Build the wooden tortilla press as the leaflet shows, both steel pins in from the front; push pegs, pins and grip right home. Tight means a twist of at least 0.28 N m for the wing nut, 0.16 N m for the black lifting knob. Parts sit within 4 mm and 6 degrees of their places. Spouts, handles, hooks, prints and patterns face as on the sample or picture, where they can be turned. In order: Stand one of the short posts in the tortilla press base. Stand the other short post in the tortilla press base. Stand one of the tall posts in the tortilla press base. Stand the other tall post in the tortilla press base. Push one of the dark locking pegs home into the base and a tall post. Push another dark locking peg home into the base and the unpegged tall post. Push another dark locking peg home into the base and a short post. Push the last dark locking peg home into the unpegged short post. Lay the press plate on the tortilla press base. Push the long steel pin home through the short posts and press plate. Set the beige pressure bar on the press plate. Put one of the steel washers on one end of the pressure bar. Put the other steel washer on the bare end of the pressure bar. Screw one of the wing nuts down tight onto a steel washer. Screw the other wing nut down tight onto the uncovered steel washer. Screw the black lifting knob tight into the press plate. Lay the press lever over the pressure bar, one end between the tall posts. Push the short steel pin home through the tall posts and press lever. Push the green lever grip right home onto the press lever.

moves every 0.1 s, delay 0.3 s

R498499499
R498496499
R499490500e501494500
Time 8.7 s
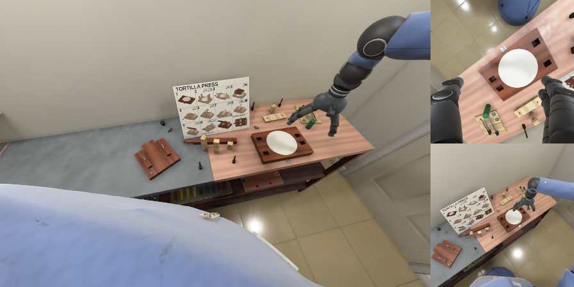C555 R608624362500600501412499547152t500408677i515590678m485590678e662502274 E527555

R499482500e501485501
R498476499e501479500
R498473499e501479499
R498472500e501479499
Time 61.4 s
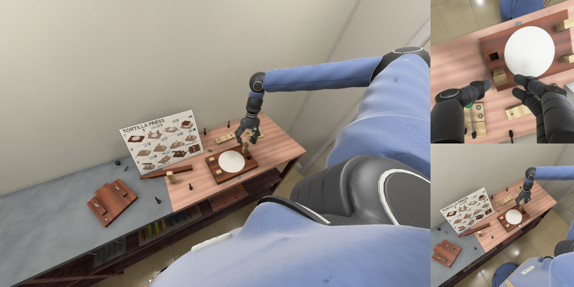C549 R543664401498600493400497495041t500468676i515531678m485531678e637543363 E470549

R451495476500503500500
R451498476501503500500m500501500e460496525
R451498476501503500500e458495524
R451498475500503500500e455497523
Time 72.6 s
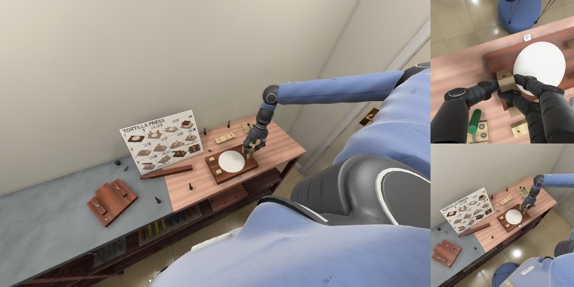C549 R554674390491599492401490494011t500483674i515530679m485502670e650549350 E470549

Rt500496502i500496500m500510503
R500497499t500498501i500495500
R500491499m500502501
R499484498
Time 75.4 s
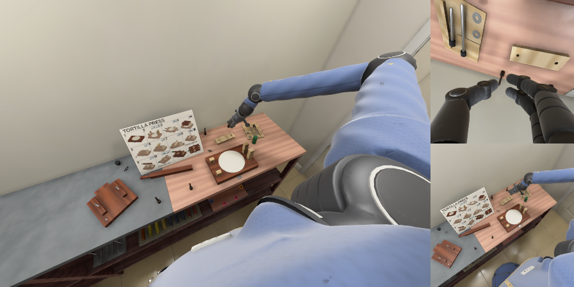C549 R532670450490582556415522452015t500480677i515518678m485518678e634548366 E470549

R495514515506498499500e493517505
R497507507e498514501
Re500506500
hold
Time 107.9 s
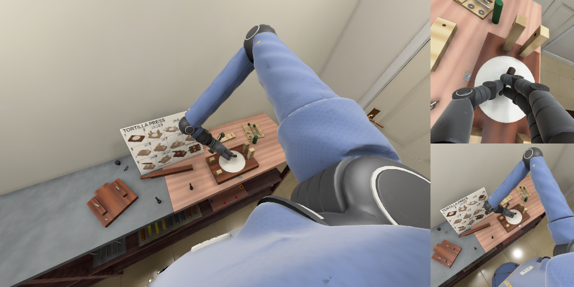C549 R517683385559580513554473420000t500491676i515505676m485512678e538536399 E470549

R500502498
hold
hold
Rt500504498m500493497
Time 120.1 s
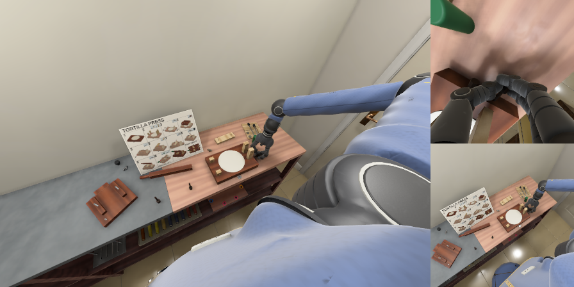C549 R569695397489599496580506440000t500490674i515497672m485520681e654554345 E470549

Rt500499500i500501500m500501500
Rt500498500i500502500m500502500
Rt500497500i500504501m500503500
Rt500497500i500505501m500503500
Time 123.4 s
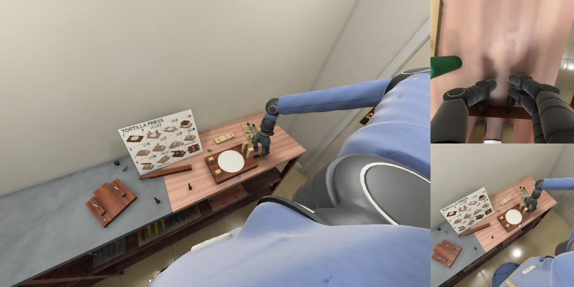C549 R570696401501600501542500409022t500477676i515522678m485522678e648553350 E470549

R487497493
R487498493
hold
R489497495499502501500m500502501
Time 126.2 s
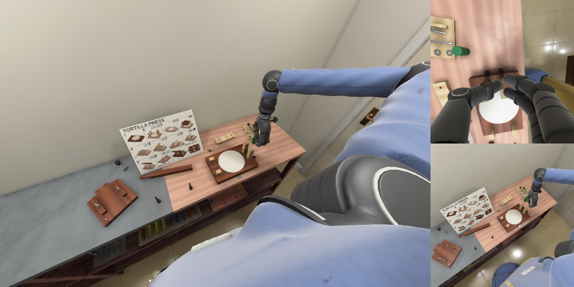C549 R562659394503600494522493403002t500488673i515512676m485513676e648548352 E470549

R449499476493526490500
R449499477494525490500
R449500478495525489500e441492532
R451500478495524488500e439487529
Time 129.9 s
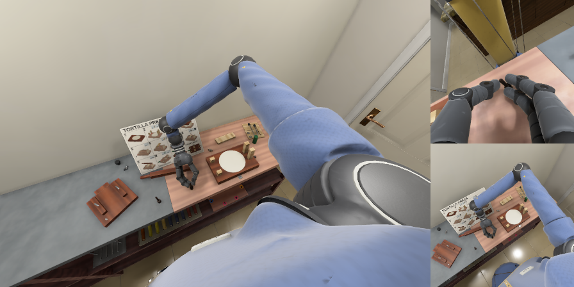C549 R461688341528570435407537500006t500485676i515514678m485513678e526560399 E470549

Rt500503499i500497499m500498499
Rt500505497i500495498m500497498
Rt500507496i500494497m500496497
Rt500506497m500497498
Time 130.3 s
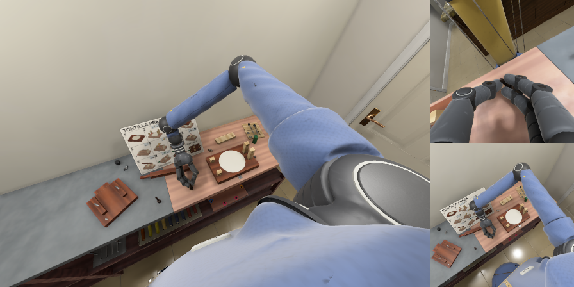C549 R461688341528570435407537500000t500489677i515512678m485508678e525560398 E470549

Rt500506498i500492497m500497499
R500497498
R501489499501500501500e502490502
R504480502503499503500
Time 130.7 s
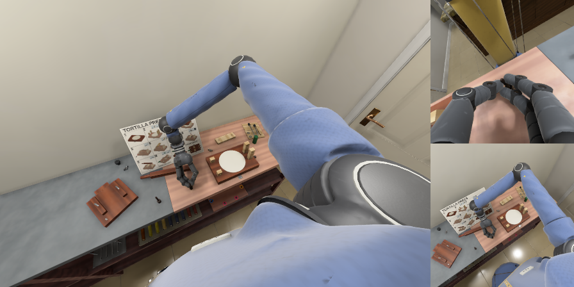C549 R461688341528570435407537500000t500491675i515512678m485506676e525560398 E470549

R515479509507498508500
R527482517512497514500
R533485520515495517500
R534488521516494518500e573474498
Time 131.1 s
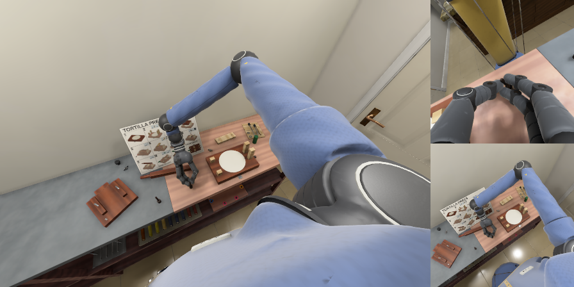C549 R462683342527572437406535500000t500491676i515512678m485505676e529555399 E470549

R533491520517495518500e574477492
R533494518517495517500e572479488
R533496517517494515500
R531497515516494514500
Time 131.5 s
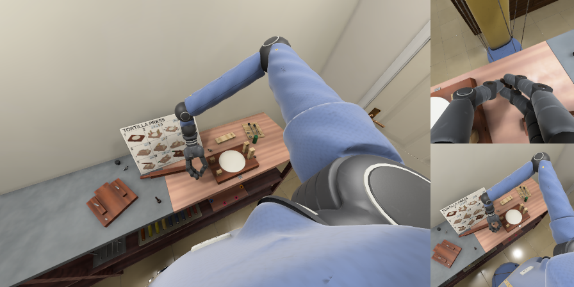C549 R474678351511589455401512499000t500491676i515512678m485505676e557544399 E470549

R530499512515495513500
R530499511515495512500e571508472
R528500509515496511500e567509469
R526501506514496510500
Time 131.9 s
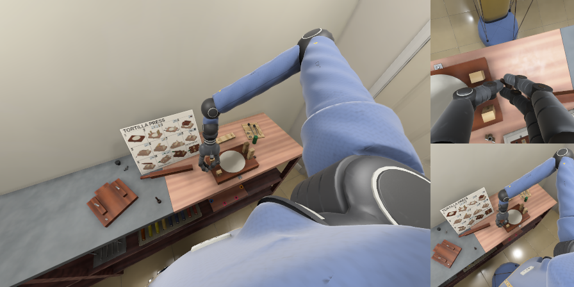C549 R488677360491598480401489490000t500491676i515512678m485505676e588539392 E470549

R525502504513496509500
R525503503513496509500
R525504502514496509500
R527506500514496509500
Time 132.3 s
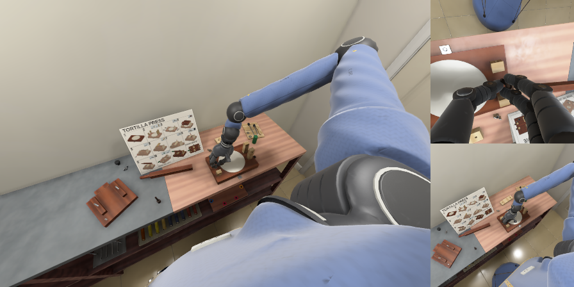C549 R499677365477597498405477481000t500491676i515512678m485505676e617543379 E470549

R527507500514497510500
R526508500514497510500
R527509499515496509500
R523508499513497508500
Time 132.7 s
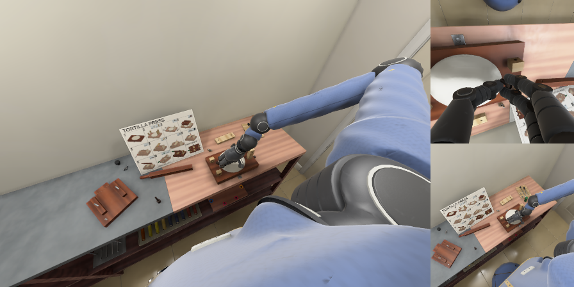C549 R512679368463591518410469468000t500491676i515512678m485505676e643552358 E470549

R517507499510498506500
R509508500506499504500
R504511500503500502500
R501508500
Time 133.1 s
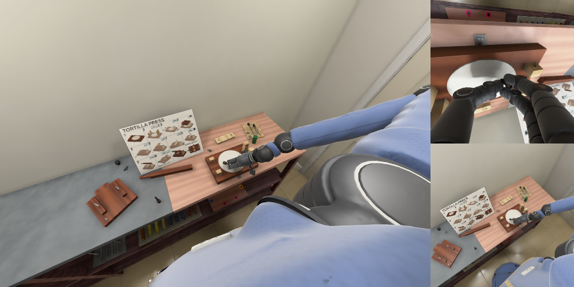C549 R523683369451580534416467457000t500491676i515512678m485505676e660556335 E470549

hold
hold
hold
Rt500503499i500495498m500499500
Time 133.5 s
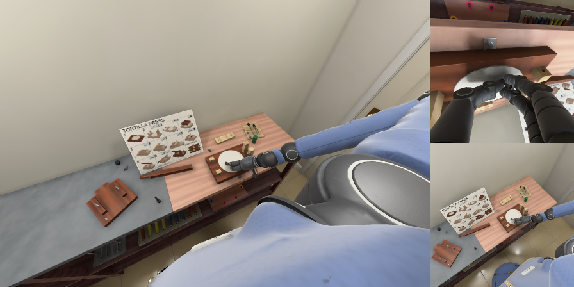C549 R526687369448577538417467455000t500491676i515512678m485505676e662557333 E470549

Rt500501500i500499500m500499500
Rt500499500i500501500m500501500
Rt500498500i500503500m500503500
Rt500496500i500504500m500504500
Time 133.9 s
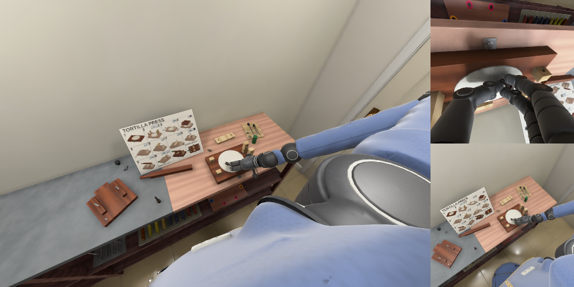C549 R526687369448577538417467455000t500491676i515512678m485505676e662557333 E470549

Rt500493500i500506500m500508500
Rt500491500i500505500m500508501
Rt500490501i500501500m500507501
Rt500491502m500504501
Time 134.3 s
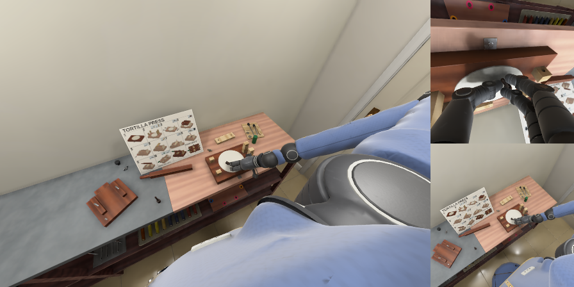C549 R526687369448577538417467455000t500489676i515515678m485508676e662557333 E470549

Rt500491502
R501498498t500487502i500503500m500506501
R502494497t500486503
R503491496t500488503
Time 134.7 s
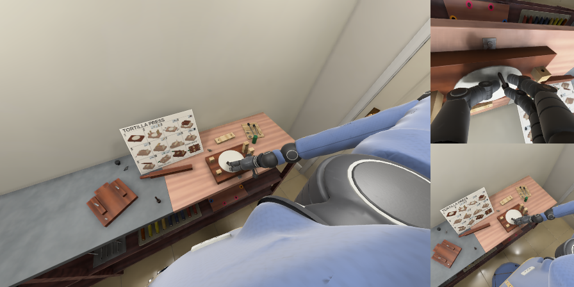C549 R526687369448577538417467455010t500484675i515518678m485516677e662557333 E470549

R503490497
R502491497t500503500
Rt500507499e504497495
hold
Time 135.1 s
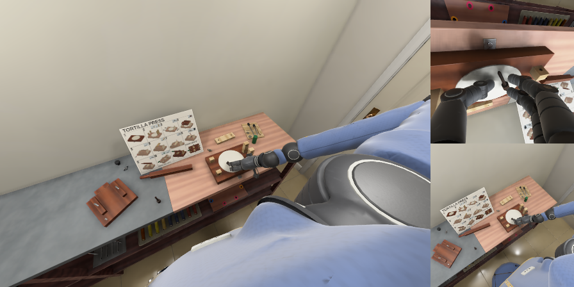C549 R527685368448577538417467455027t500471677i515521678m485521678e664557330 E470549

Rt500504499
hold
R498498499500499499500i500501500
R494496502497498494500
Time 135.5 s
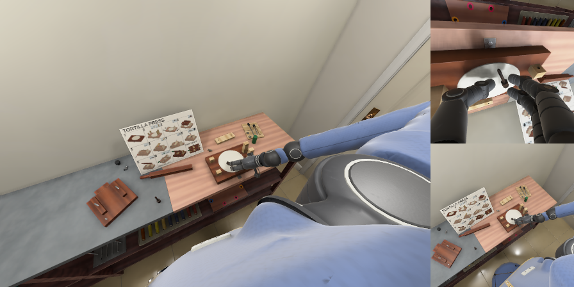C549 R528683368448577538417467455023t500475677i515521678m485521678e665556328 E470549

R490495505494498489500
R487495507492498487500
R487495508492498485500e469502544
R487494509491497484500e461502550
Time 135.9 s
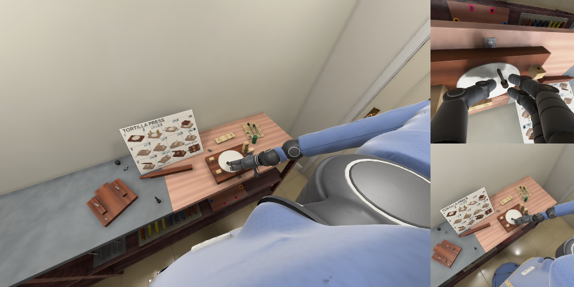C549 R526683369451579536417469454022t500477677i515522678m485521678e663556331 E470549

R486494508490497483500e453500557
R486493510491497483500e444495557
R485493510491497482500
R485494510490497482500
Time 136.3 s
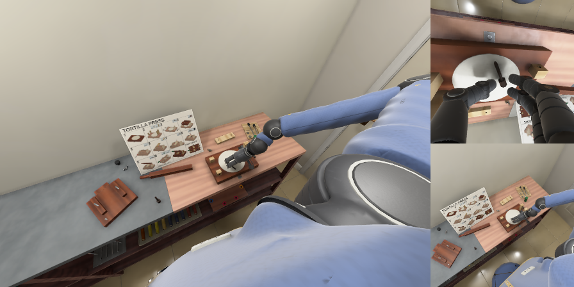C549 R522681372466591523414480454022t500477677i515522678m485521678e651556349 E470549

R486496509490497484500
R490500506493498488500
R495502502496499493500
R498500499
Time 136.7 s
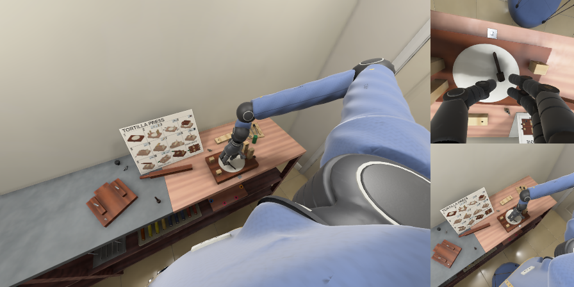C549 R516679376488599508413494451022t500477677i515522678m485521678e626553373 E470549

hold
R499498499500500499500
R499499499
hold
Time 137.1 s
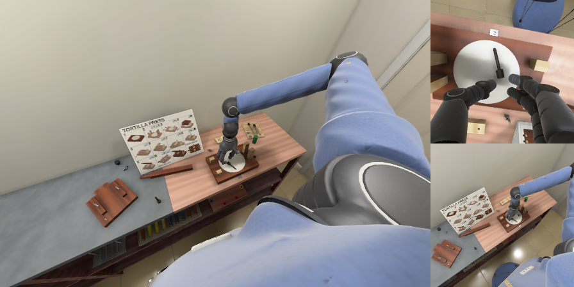C549 R514680377499600501414499450022t500477677i515522678m485521678e614552381 E470549

hold
R501503499500505500500
R503508500500509500500
R503511500500509500500
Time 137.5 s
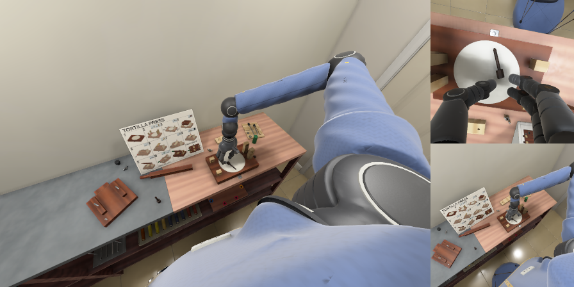C549 R514680377500600500414500450022t500477677i515522678m485521678e612552382 E470549

R502512499500507500500
R501512499500504500500
R500511499
hold
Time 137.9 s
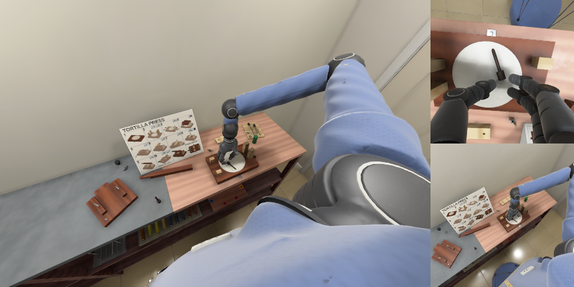C549 R515683378500600500410500457022t500477677i515522678m485521678e613554381 E470549

R500502498t500504500i500496500m500496500
Ri500495500m500495500
Rt500505500
Rt500505500i500495500m500495500
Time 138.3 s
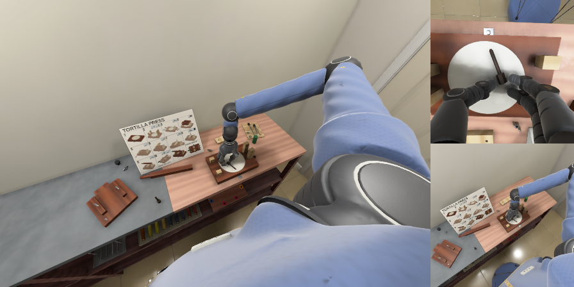C549 R515687378500600500407500462022t500477676i515522678m485521678e612556382 E470549

Rt500505500i500495500m500495500
Rt500505500i500495500m500495500
Rt500501500i500499500m500495500
Rm500495500
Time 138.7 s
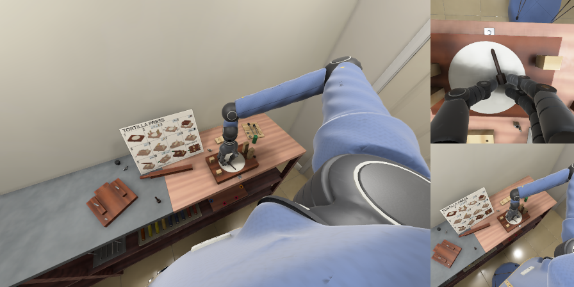C549 R515687378500600500407501462015t500479677i515517678m485516678e612556382 E470549

Rm500495500
R499503498t500508497i500495498m500497498
Rt500515494i500490496m500494496
Rt500519492i500486494m500491494
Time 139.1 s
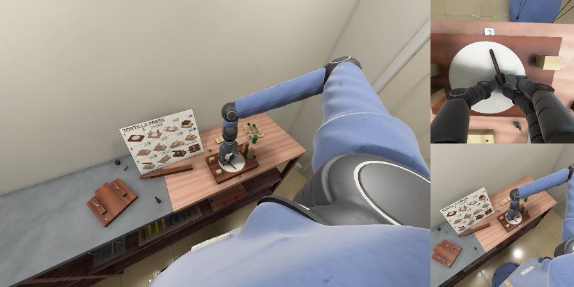C549 R515687378501600500407501462010t500479677i515515678m485510678e612556382 E470549

Ri500486495m500492497
Rt500515494m500496498
Rm500499500
hold
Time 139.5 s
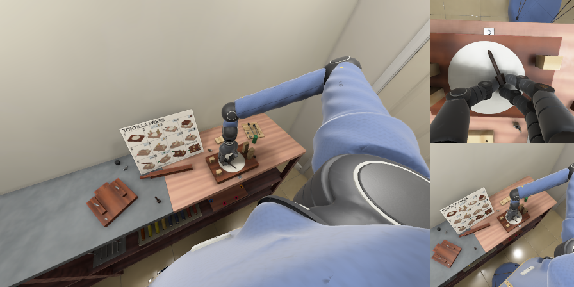C549 R515688378500600500407500462003t500483675i515514677m485503674e612556382 E470549

hold
R495492497500498500500t500522490i500479491m500494497e499495501
R488482496500494500500t500526487i500476489m500491495e496490504
R476475495500485501500i500472487m500490495e485488508
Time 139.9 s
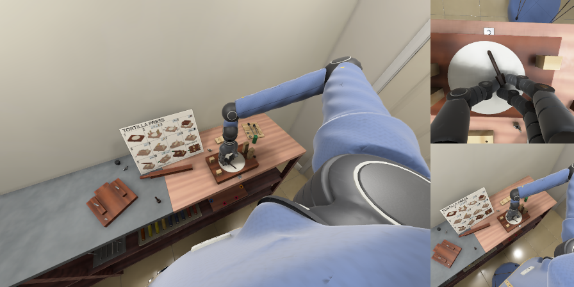C549 R515688378500600500407500462001t500483675i515514677m485499673e612556382 E470549

R463473493500477501500i500471486
R455478491500473501500t500523488
R451485491500470502500
R449494491500468502500e456497518
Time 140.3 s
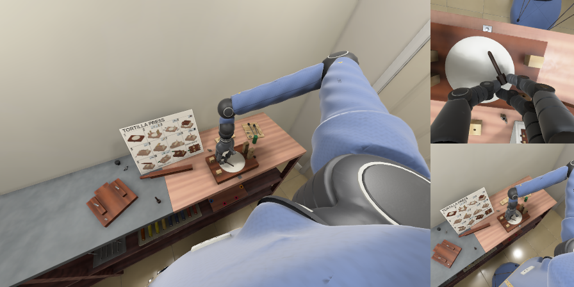C549 R507680377499600500415499447000t500486675i515516679m485497672e608553384 E470549

R450502490500468502500e452499517
R451511490500469502500
R455519491500472502500
R463524493501476502500
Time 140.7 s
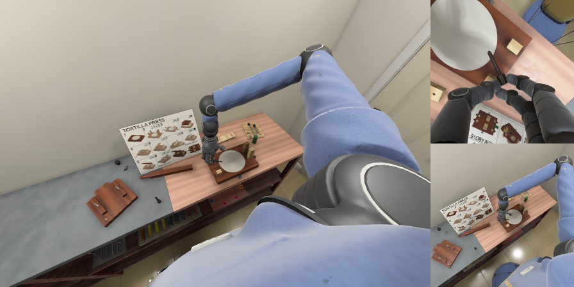C549 R486675374497600499448497415000t500486675i515516679m485497672e589550392 E470549

R472526495501481502500t500523489i500470486e472517504
R487523498500489502500e489513501
R499518501501495502500
R503510500i500469485
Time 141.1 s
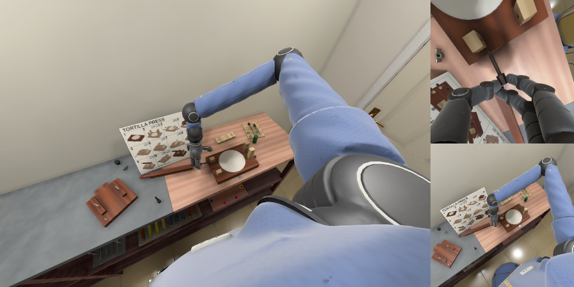C549 R468685370496600498487497401000t500486675i515516679m485497672e568554398 E470549

R502501499
R500499499500500500500
hold
hold
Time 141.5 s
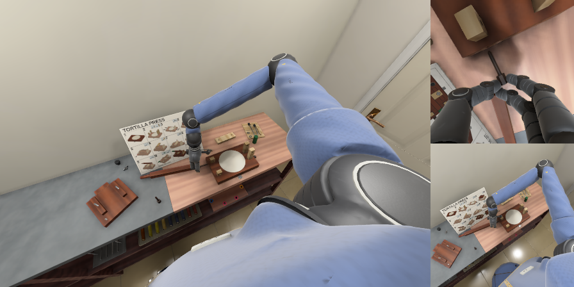C549 R466692371494600498494498400000t500486675i515516679m485497672e564559398 E470549

R501499500500502499500
R502499501500503499500
R502499501500502499500
R502499501500502499500
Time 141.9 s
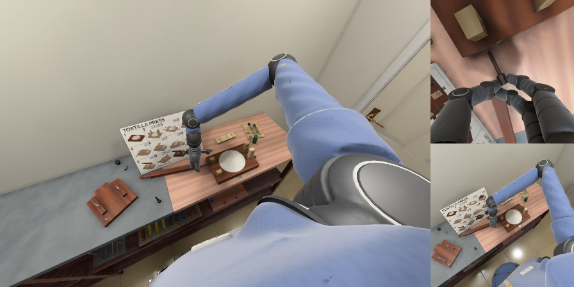C549 R466692371495600498494497400000t500486675i515516679m485497672e564559398 E470549

R502499501
R503499500t500522489i500468484
R503500500501500499500
R502500500501500498500
